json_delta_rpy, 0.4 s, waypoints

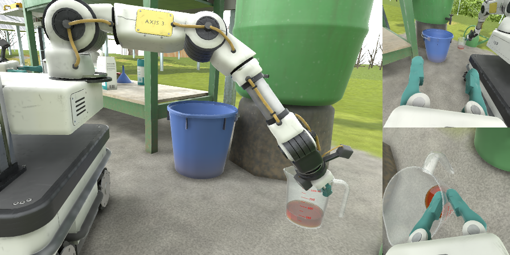R 10 -783 133, 21 -64 -74, -97 -19 -11, 2. L 416 109 380, -11 -99 -7, -98 12 -14, 72. Camera -507 -368 453, 95 -11 -29, -10 -99 4

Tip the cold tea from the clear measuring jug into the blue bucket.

{"right": {"position": {"x": 1.0, "y": 49.6, "z": 2.7}, "rotation": {"roll": 0.5, "pitch": -0.2, "yaw": -18.8}, "grip": 0.00}, "left": {"position": {"x": -0.1, "y": 0.3, "z": 0.0}, "rotation": {"roll": -0.1, "pitch": -0.1, "yaw": 0.0}}}
